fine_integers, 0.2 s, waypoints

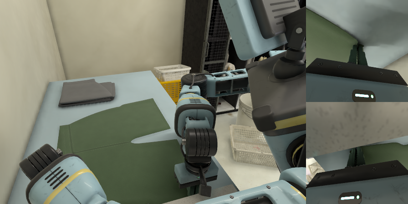R 321 171 19, -1 0 -100, 83 56 0, 4. L 694 289 19, 20 -28 -94, 84 55 2, 4. Base. Camera 310 568 573, 28 -81 -52, -95 -32 0
32130,17125,1877,-14646,-27691,10,391,69419,28946,1904,13480,24808,-2148,449,0,0,0

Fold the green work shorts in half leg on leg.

32130,17125,3377,-14627,-27742,-39,545,69419,28946,2704,13513,24786,-2251,0,4,2,3
